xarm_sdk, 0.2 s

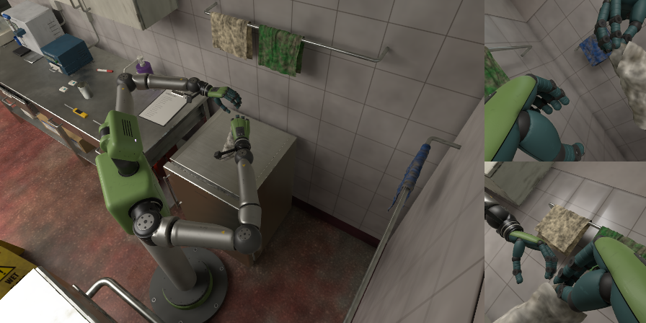R 522 75 1262, 28 77 -58, 19 54 82, 0, tips 14 39 124, 22 50 125, 5 51 125, -13 47 121, -27 49 110. L 567 221 1216, 41 -55 -72, -47 55 -69, 58, tips 15 -11 124, 21 -84 125, 4 -84 125, -12 -84 122, -27 -85 109. Camera 187 -870 2253, 21 59 -78, 90 -43 -8
right.set_servo_cartesian([522.1, 74.5, 1262.2, 125.2, 0.5, 160.0])
right.set_gripper_position(0)
right.move_thumb(14.0, 38.9, 124.0)
right.move_index(21.5, 49.5, 125.4)
right.move_middle(4.8, 50.6, 125.2)
right.move_ring(-12.5, 46.8, 121.2)
right.move_little(-27.1, 48.9, 109.6)
left.set_servo_cartesian([566.8, 221.2, 1215.6, -136.4, -1.6, -141.4])
left.set_gripper_position(513)
left.move_thumb(14.9, -10.6, 124.1)
left.move_index(20.9, -83.6, 125.3)
left.move_middle(4.2, -83.6, 125.3)
left.move_ring(-12.1, -84.4, 121.9)
left.move_little(-27.3, -85.4, 109.3)

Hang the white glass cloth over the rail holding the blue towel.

right.set_servo_cartesian([520.8, 76.4, 1263.2, 125.2, 0.5, 166.5])
right.move_thumb(19.4, 71.4, 107.5)
right.move_index(18.7, 29.9, 115.4)
right.move_middle(5.0, 41.2, 120.1)
right.move_ring(-12.5, 47.5, 122.1)
right.move_little(-27.2, 49.7, 109.6)
left.set_servo_cartesian([571.8, 214.4, 1206.2, -138.9, -4.6, -143.7])
left.set_gripper_position(570)
left.move_thumb(15.0, -7.2, 124.1)
left.move_index(20.8, -86.9, 125.2)
left.move_middle(4.3, -86.7, 125.3)
left.move_ring(-12.1, -87.4, 121.9)
left.move_little(-27.7, -88.7, 109.2)
